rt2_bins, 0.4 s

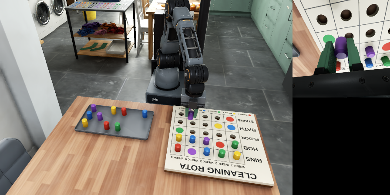R 449 154 1040, 0 -1 -100, -3 100 -1, 23. Base. Camera 1215 131 1665, -79 -18 -59, -21 98 -1

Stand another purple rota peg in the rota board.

0 137 205 127 128 128 128 255 128 128 128
